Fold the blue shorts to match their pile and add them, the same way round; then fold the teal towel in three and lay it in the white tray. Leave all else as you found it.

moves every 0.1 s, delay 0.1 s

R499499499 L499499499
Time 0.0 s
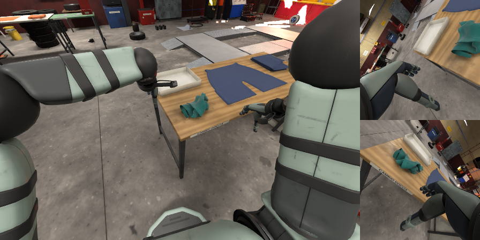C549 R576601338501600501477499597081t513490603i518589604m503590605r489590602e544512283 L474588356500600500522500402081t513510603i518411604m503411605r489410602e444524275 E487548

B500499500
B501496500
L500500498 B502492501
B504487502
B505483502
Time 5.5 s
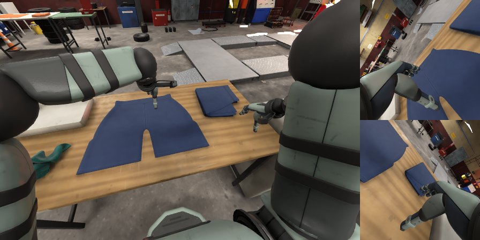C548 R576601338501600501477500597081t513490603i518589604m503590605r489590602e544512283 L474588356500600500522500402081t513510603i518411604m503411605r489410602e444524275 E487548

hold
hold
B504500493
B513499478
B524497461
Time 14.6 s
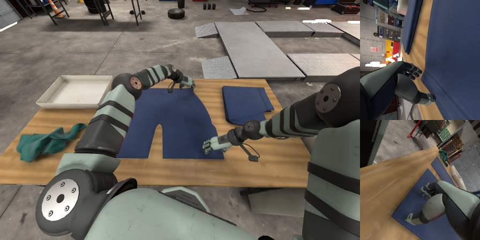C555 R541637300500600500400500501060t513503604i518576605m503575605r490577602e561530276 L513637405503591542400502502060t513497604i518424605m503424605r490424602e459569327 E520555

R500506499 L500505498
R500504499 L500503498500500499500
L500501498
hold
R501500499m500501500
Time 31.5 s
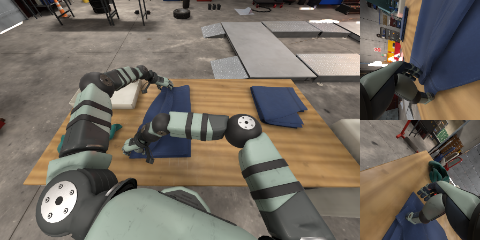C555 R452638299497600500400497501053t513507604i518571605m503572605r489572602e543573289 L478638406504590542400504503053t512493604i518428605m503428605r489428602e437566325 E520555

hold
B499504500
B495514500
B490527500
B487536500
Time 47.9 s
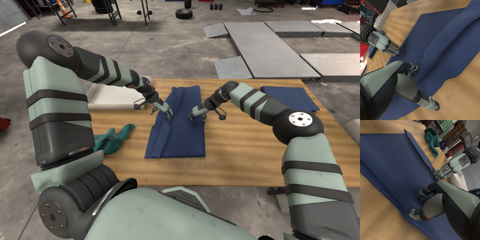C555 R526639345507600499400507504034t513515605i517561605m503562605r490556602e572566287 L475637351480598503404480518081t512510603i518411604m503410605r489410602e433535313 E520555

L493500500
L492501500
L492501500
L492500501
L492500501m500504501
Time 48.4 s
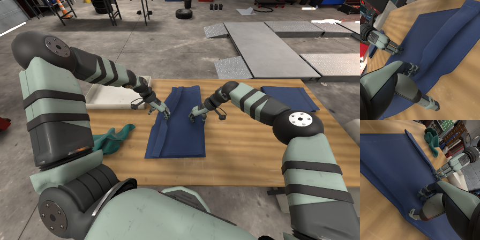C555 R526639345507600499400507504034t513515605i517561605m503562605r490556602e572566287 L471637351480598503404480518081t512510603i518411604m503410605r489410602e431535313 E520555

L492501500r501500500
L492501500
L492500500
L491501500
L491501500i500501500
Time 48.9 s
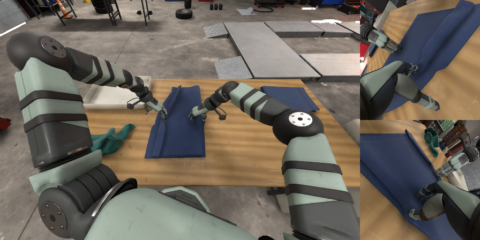C555 R526639345507600499400507504034t513515605i517561605m503562605r490556602e572566287 L467637352480598503404480518081t512510603i518410604m503410605r490410602e429535312 E520555

L492501500r499500500
L493500500
L493500500m501502500
L493500500m501501500
L493499500m500498499
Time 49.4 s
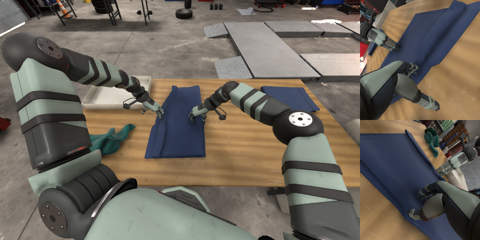C555 R526639345507600499400507504033t513515605i517561605m503562605r490556602e573566287 L463638352480598503404480517081t512510603i518411604m504413606r489410602e428535311 E520555

L493499500m500498500e495503499
L493499499m500498500
L494499499m500499500
R501500499 L497500499
L499500499
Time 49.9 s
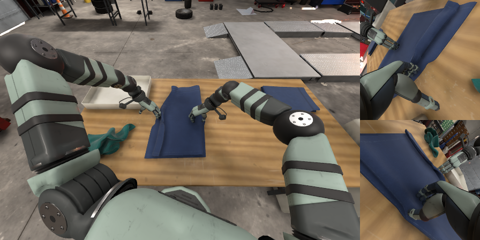C555 R526639345507600499400507504033t513515605i517561605m503562605r490556602e573566287 L459638353480598503404480517081t512510603i518411604m504410605r489410602e426536310 E520555

hold
hold
hold
hold
hold
Lm499500500
hold
hold
hold
hold
hold
hold
Lm501501500
hold
hold
hold
Lm500499500
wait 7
L498493498
L496486496
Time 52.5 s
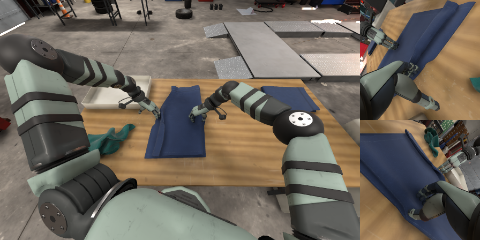C555 R526639345507600499400507504033t513515605i517561605m503562605r490556602e573566287 L459637352480598503404479517081t512510603i518411604m504410605r489410602e425535310 E520555

L495482492501499500500
L496482489501498500500
L499486486500498500500
L502491483499498500500
L506494479500498500500
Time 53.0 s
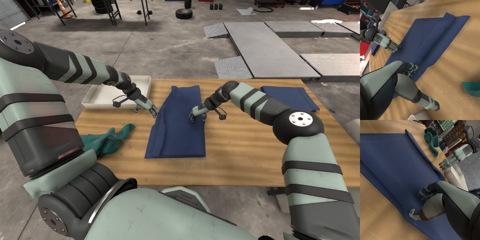C555 R526639345507600499400507504033t513515605i517561605m503562605r490556602e573566287 L457629346480598503403480515081t512510603i518411604m504410605r489410602e422529303 E520555

L509495476500498500500
L513496472500498500500
L516497471500498500500
L515498474
L511499481e498498497
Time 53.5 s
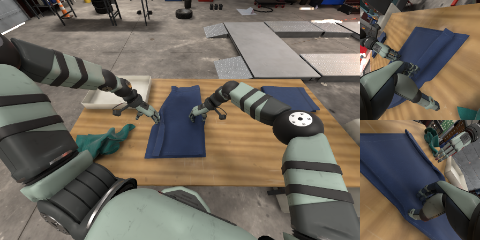C555 R526639345507600499400507504033t513515605i517561605m503562605r490556602e573566287 L463628334480598503403480511081t512510603i518411604m504410605r489410602e420524297 E520555

L506499490
L503499496500499500500
hold
hold
hold
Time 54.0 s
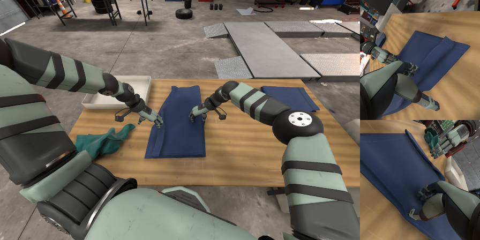C555 R526639345507600499400507504033t513515605i517561605m503562605r490556602e572566287 L465628330480598502403479510081t512510603i518411604m504410605r489410602e420524297 E520555

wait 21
L503499497t500494501i500505501m500502500r500501500
L507500494t500491501i500510501m500505500r500505500
L511500490t500488501i500512501m500509500r500508500
L514500488t500489500i500512500m500510500r500510500
L516501487t500494500i500507500m500511500r500510500
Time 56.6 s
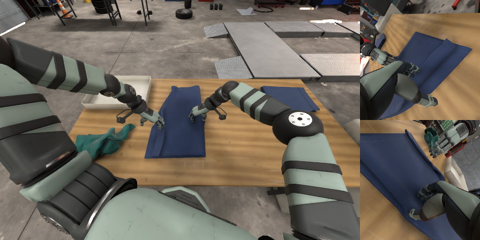C555 R526639345507600499400507504033t513515605i517561605m503562605r490556602e573566287 L469628327479598502403479510064t512498604i518424605m504419605r489418602e421523297 E520555

L516502487t500495500i500505500m500511500r500511500
L515502488t500496500m500505500r500504500
L513502489t500497500m499500500r500504500
L511503489t500493500i500504500m499500500
L509504490t500499500i500500501m500502500
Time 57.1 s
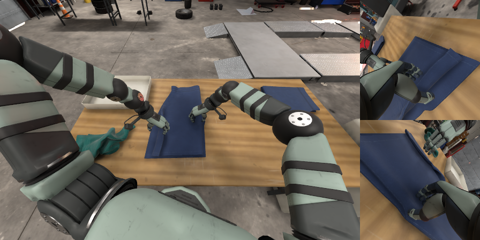C555 R526639345507600499400507504033t513515605i517561605m503562605r490556602e572566287 L476629321479598502403479510052t512492604i517429605m503427605r489427602e425523299 E520555

L508506491t500501500i500499500
L506508492
L505511493m500501500
L504513494
L502511496
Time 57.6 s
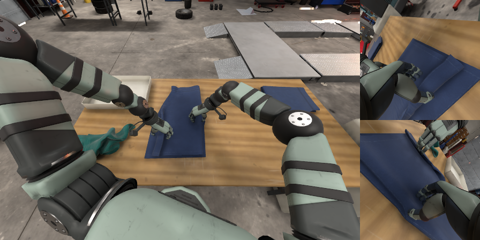C555 R526639345507600499400507504033t513515605i517561605m503562605r490556602e572566288 L479634317479598502403479510050t512492604i518429605m503429605r489429602e428525304 E520555

L500508497
L497503499
L493501499
L490499500
L490499500
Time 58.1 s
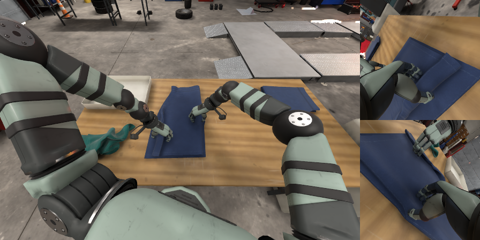C555 R526639345507600499400507504033t513515605i517561605m503562605r490556602e572566287 L477637317480598502403479510050t512492604i518429605m503429605r489429602e426527304 E520555

L491499500
L491499500
L490500500
L490500500
L491499500
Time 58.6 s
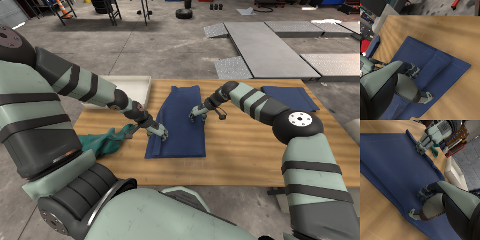C555 R526639345507600499400507504033t513515605i517561605m503562605r490556602e572566288 L471637317480598502403480510050t512492604i518429605m503429605r489429602e422527302 E520555

L491499500
L491499500e492503497
L490499500
L489499500
L490500500
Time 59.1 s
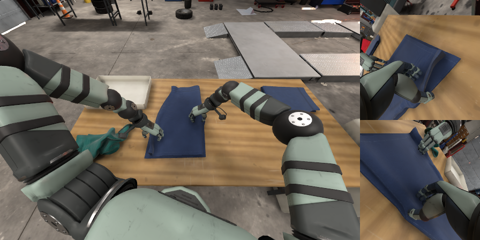C555 R526639345507600499400507504033t513515605i517561605m503562605r490556602e573566287 L466637318480598502403480510050t512492604i518429605m503429605r489429602e418527299 E520555

L490500499
L490499499
L491499500
L491499500
L491499500
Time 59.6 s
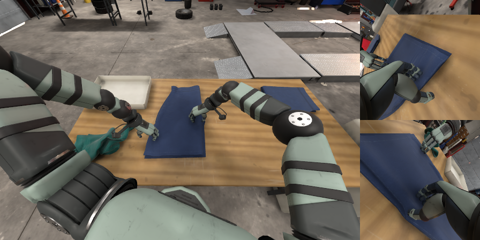C555 R526639345507600499400507504033t513515605i517561605m503562605r490556602e573566288 L460637318480598502403480510050t512492604i518429605m503429605r489429602e415527297 E520555

L492499500
L493497500
L493494500
L494491500
L495491500
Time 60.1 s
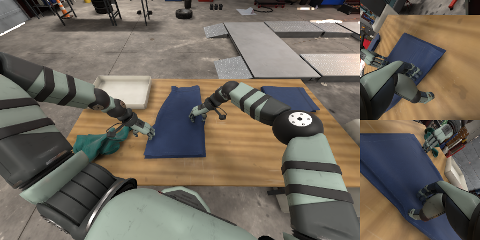C555 R526639345507600499400507504033t513515605i517561605m503562605r490556602e573566288 L456635319480598502403480510050t512492604i518429605m503429605r489429602e413526293 E520555

L497494500
hold
hold
hold
R502496499500501500500r500501500 L502496500t500496500i500504500m500503500r500503500
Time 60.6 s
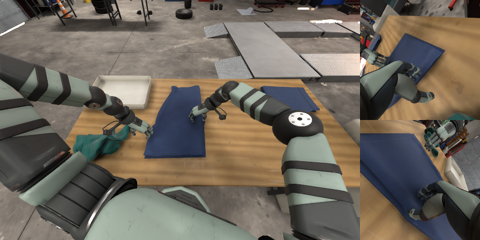C555 R526639345507600499400507504033t513515605i517561605m503562605r490556602e573566288 L455634319480598502403479510050t512492604i518429605m503429605r489429602e413525292 E520555

R504491500500503500500t500499499i500502500m500502500r500505500e502500500 L504493501500498500500t500495500i500503500m500501500r500504500
R506484501500506500500t500497500i500505500m500504500r500510500 L506488503499496500500t501484498i500509499m500504499
R508478502500508500500i500506500m500505500r500510500 L509483505499494499500t500499500i500502500m500502500
R510477503499511500500 L512481508499493499500t500493499i500505500m500504500
R512481504498513500500 L514483509499491499500t500506501i500498501m500501501
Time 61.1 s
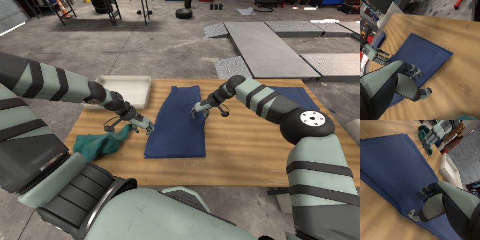C555 R530631347507600498402507517041t513513605i517566605m503566605r490566603e577563286 L459627322480598499402480503036t513483604i517436605m503433605r489432602e414522289 E520555

R513488505499514500500t500499500 L517489512499490499500
R514494505499515500500 L519496514499490499500
R514497505498515501500 L520500513499490499500
R514498505498516501500 L520499514499489498500
R514497504499516501500 L520499514499489498500
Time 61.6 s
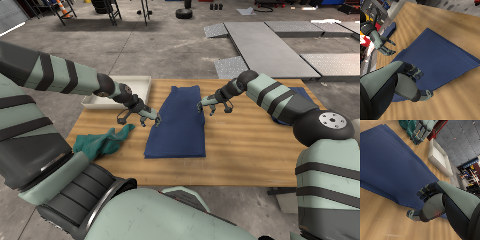C555 R538627350504600492412507547042t513512605i517567605m503567605r490567602e582562283 L470625330484598492403483482041t513488605i517434606m503433606r489432602e418522294 E520555

R513497504499515501500 L520499514499489499500
R514497504499515501500 L521499513499490499500e510506514
R514497505499515501500 L521499515499490498500
R514498505498516501500 L521500515499489498500
R513498504498515501500 L522499515500489498500
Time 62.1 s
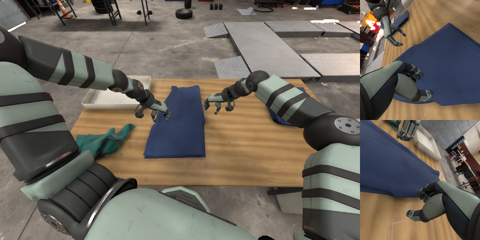C555 R545626353499599489429507570042t513512605i517567605m503567605r490567602e588563281 L481625339488598487408484463041t513488605i517434606m503433606r489432602e424525301 E520555

R513498504499515501500e505505498 L523499515500489498500
R514498504499515501500e505505498 L523499515499489499500
R514498504499515501500e505506498 L523499515499490499500
R514498504499516501500e504503498 L524499516499490498500
R513499504499515501500e502501499 L524500516499489498500
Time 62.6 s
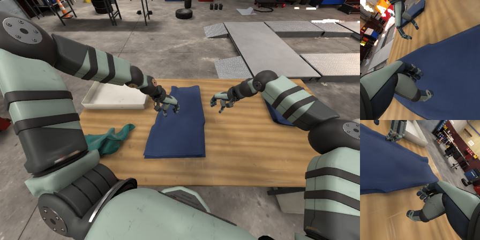C555 R551625356494599488449508586042t513512605i517567605m503567605r490567602e591565279 L493624347493598483416486447041t513488605i517434606m503433606r489432602e433527307 E520555

R513498504499515501500e502502499 L524500517500489498500
R513498504499515501500 L525499517500489498500
R513499504499516502500 L526499517500489498500
R513499504499516502500 L526499517499489498500
R512499503499515501500 L527499517499489498500
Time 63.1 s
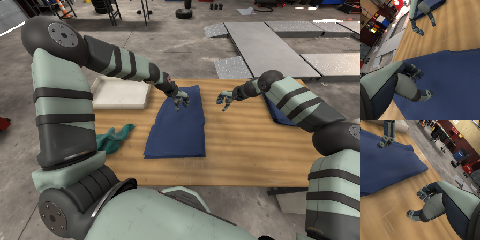C555 R559625359487598488479509597042t513512605i517567605m503567605r490567602e593565278 L508624358501598481430487429041t513488605i517434606m503433606r489432602e445530313 E520555

R512498503500515501500 L527499518500490498500
R512499504500515502500 L527499518500490498500
R512499504499515502500 L528499518500489497500
R512499503499515502500 L529499519500489497500
R511499503500514502500 L527499519500489498500
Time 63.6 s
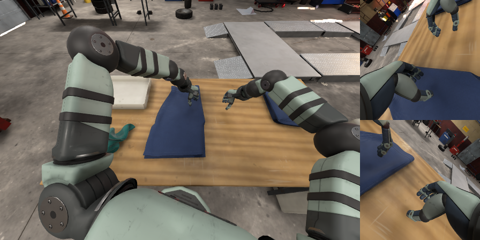C555 R564624362481598491505510599042t513512605i517567605m503567605r490567602e594565277 L523624367509598481444489418041t513488605i517434606m503433606r489432602e459536316 E520555

R511499503500513501500 L526499517500490498500
R509499502500512501500 L523499514500492498500
R506499501500509501500 L518499512500494499500
R504500500500506501500 L512499508500495499500
R502499500500504500500 L508499504500497499500
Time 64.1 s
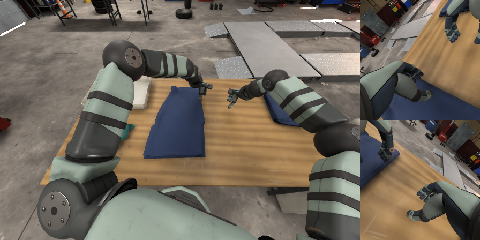C555 R569624363477597495524510597042t513512605i517567605m503567605r490567602e593566277 L534624375514597481456489411041t513488605i517434606m503433606r489432602e470542318 E520555

R501499499 L504499502
R500499499500501500500
hold
hold
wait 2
R498499499 L498499499
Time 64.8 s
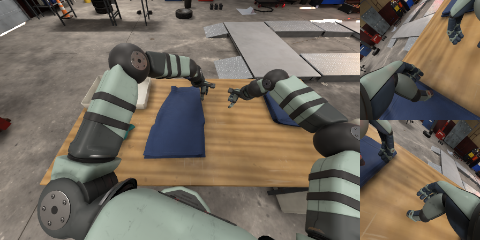C555 R569624364477597496526510596042t513512605i517567605m503567605r490567602e593566278 L535624376514597482457489410041t513488605i517434606m503433606r489432602e471543318 E520555

hold
L498499500
hold
hold
hold
B502499504
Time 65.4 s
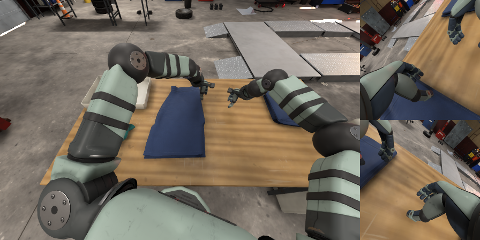C555 R569624364477597496526510596042t513512605i517567605m503567605r490567602e593566278 L535624376514597482457490410041t513488605i517434606m503433606r489432602e471543318 E520555

B508497516
B517495533
L500501501 B525493548
B531491559
B533490564
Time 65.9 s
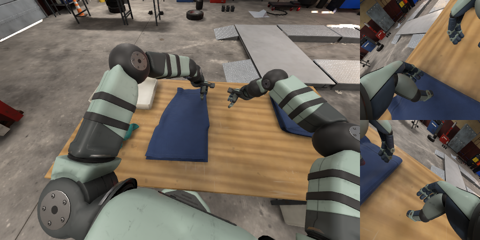C555 R569624364477597496526510596042t513512605i517567605m503567605r490567602e592566282 L535624377514597482457490410041t513488605i517434606m503433606r489432602e470543319 E520555

B533491564
B530492559
B524493549
B517495533
B508497516
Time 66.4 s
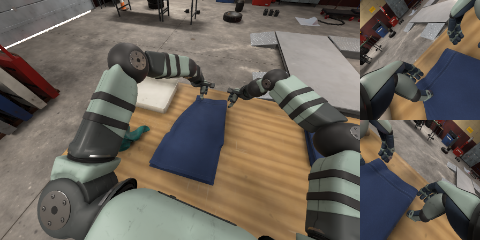C555 R569625363477597495526511596042t513512605i517567605m503567605r490567602e593565278 L535625376514597481457489410041t513488605i517434606m503433606r489432602e470542317 E520555

hold
hold
hold
hold
hold
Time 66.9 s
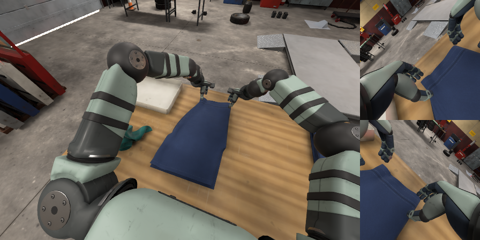C555 R569624364477597496526510596042t513512605i517567605m503567605r490567602e593566278 L535624376514597482457490410041t513488605i517434606m503433606r489432602e471543318 E520555

hold
hold
hold
hold
hold
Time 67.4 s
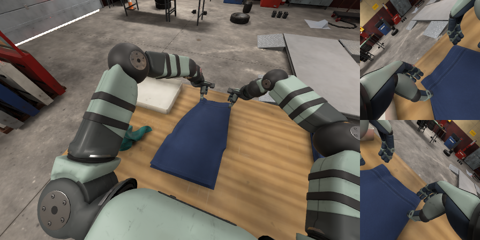C555 R569624364477597496526510596042t513512605i517567605m503567605r490567602e593566278 L535624376514597482457490410041t513488605i517434606m503433606r489432602e471543318 E520555

E488500
E463500
E437500
E425500
E436500
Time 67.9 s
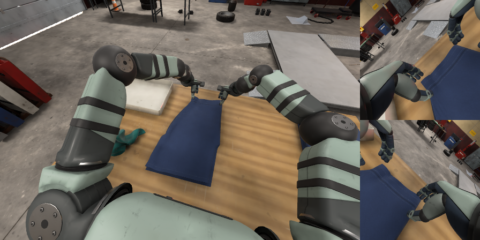C555 R546624373478597492510510599042t513512605i517567605m503567605r490567602e584566292 L510624380517597484472489404041t513488605i517434606m503433606r489432602e457543311 E510555

hold
hold
hold
hold
hold
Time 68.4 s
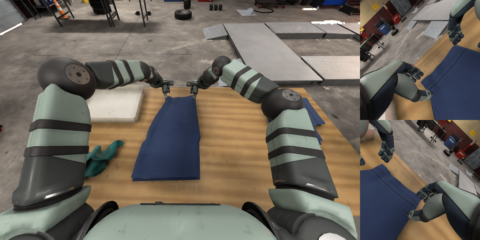C555 R520624379480597488492510599042t513512605i517567605m503567605r490567602e572566306 L484624379520597488490490401041t513488605i517434606m503433606r489432602e443543302 E500555

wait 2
R500500500 L500501500
R500502503501500500500 L501502502501500500500
R499505506502500500500 L501504505502499500500
R499506507502500500500 L501506507502499500500
R499507508502500500500 L502508507502499500500
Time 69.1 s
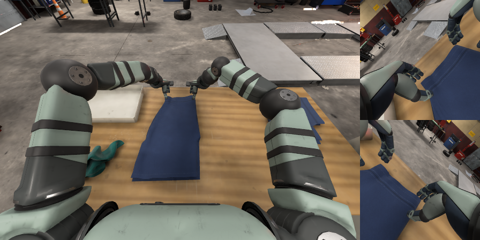C555 R519626381480597490492509599042t513512605i517567605m503567605r490567602e570567307 L484626381520597489491491401041t513488605i517434606m503433606r489432602e444545303 E500555

R499509508502500500500 L502509507503499500500
R499510507502500500500 L502510506
R499509505502500500500 L501511504502500499500
R499510503 L501510503
R499511502501501500500 L500511501
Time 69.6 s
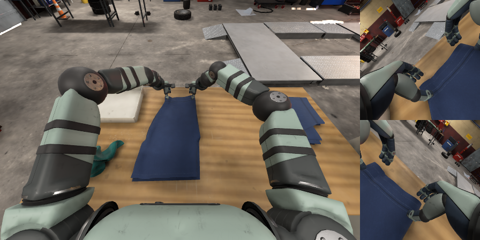C555 R519632386480598493492506600042t513512605i517567605m503567605r490567602e567570307 L485632385521598493492495400041t513488605i517434606m503433606r489432602e446551305 E500555

R499511501 L501511500
R499511500501500500500 L500512500
R499512500 L500511501501500500500
R500511499 L501511500
R500508499 L500508499
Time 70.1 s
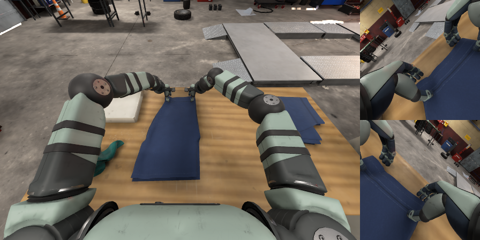C555 R518638387480598494492505600042t513512605i517567605m503567605r490567602e565574308 L485639386521598494492496400041t513488605i517434606m503433606r489432602e447556307 E500555

R500505498 L500505498
R500503498 L500502498
hold
L500502499
Rt500501500
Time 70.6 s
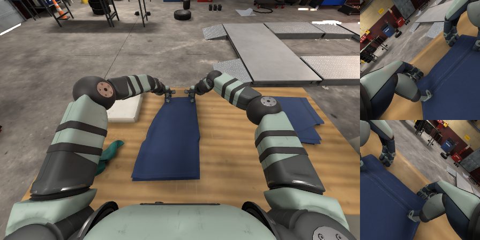C555 R519639388480598494492504600043t513512605i517567605m503567605r490567602e565575308 L485640387521598494492496400041t513488605i517434606m504434605r489433602e447557308 E500555

Rt500502500i500499500m500499500r500498500 Lt500498500i500502500m500502500r500502500
R500502497t500505500i500495500m500496500r500495500 L500501497t500495500i500505500m500505500r500505500
R500501496 L500501496i500506500m500505500r500505500
R500501495t500505500i500495500m500495500r500495500 L500501496499500500500t500495500i500506500m500505500r500505500
R500501495499500501500t500505500i500496500m500496500r500495500 L500501496t500495500i500506500m500505500r500506500
R500501495t500505500i500496500m500496500r500495500 L500501496t500495500i500506500m500505500r500506500
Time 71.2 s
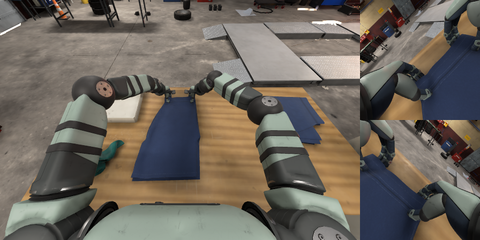C555 R519639386480598494492505600032t513516605i517561605m503561605r490561602e566574308 L485640385521598493491495401029t513483605i517441606m504440605r489439602e447556307 E500555

R500501495499500500500t500505500i500496500m500496500r500495500 L499501495499500500500t500495500i500506500m500505500r500506500
R500501495t500505500i500496500m500496500r500495500 L499501495t500495500i500507500m500506500r500506500
R500501495498500500500t500505500i500496500m500496500r500495500 L500501495499500500500t500494500i500507500m500506500r500506500
R501501495t500505500i500496500m500495500r500495500 L500501495498500501500t500494500i500507500m500506500r500506500
R501501495498499499500t500505500i500496500m500495500r500494500 L499501496498500501500t500494499i500508499m500506499r500506499
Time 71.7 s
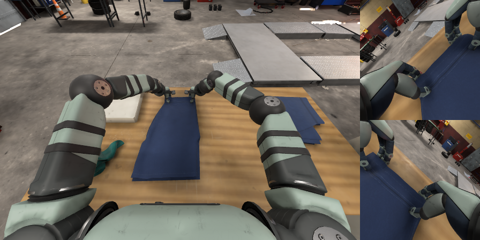C555 R518639385479597492492507599022t513521605i517555605m503556605r490555602e567574308 L485640384521598492491493401017t513478605i518449606m504447606r489447603e447555307 E500555

R501501495498499499500t500506500i500495500m500495500r500494500 L499501496498500500500t499493499i500509499m500507499r500506499
R501502496497500500500t500506500i500495500m500495500r500494500 L499501496497501500500t499493499i500509498m500507499r500506500
R501502496497500500500t500507499i500494500m500495500r500494499 L499501496497501500500t499499500i500508498r500505500
R501502496498499499500t499508499i500494500m500495500r500494499 Li500504499m500507499r500506500
Rt499508499i500493500m500494500r500494500 L499501497499500500500r500506499
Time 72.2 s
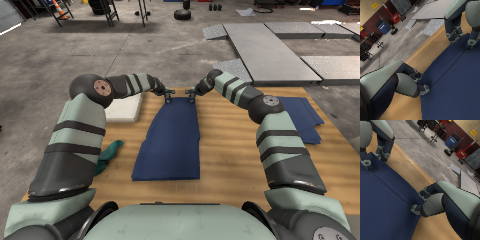C555 R519639383480597488491511599011t513526605i518550606m503549606r490547602e566573308 L485640382520597487490489401009t513477605i518456606m503453606r489455603e447555307 E500555

R501502498499500500500t499504499i500492499m500494499r500495500 Lm500507499r500506499
Rt500502499i500491498m500494499r500494500 Lm500507499
Ri500492498m500493499 Lt500481495i498510496m500505497
Lt502468488i498517492m501508495r501501500
Rt500505499i499498499m500497499 Lt504460481i497522488m501511493
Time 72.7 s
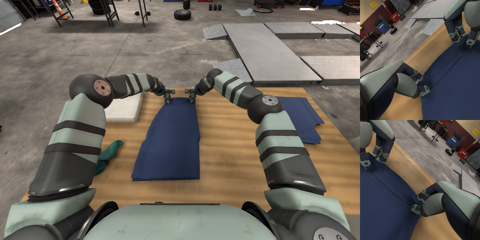C555 R518639383480597487491511599005t513525605i519542606m503543606r489540603e565573308 L485640382520597487490489401005t514476605i517458605m503458606r489461602e447555307 E500555

Rt501520494i498492497m501495497 Lt504463481
Rt503532487i498485493m501491495
Rt504539480i498480489m501489493 Lt503464481i497522488
hold
R502502498m502488493 Lm498512493
